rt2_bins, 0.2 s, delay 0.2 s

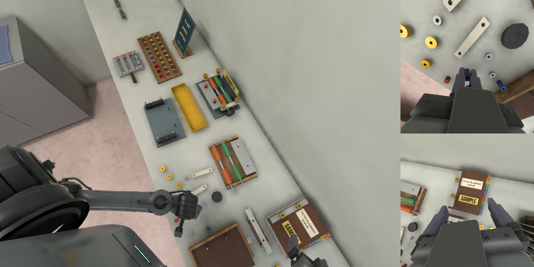R 330 -300 202, 57 0 -82, 0 -100 0, 94. L 178 74 46, 0 0 -100, 20 -98 0, 15. Base. Head 42 69. Camera 202 37 902, 27 24 -93, 66 -75 0

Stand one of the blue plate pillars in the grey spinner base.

0 128 128 128 128 128 128 0 146 153 147 128 128 128 254 128 128 128 128 128
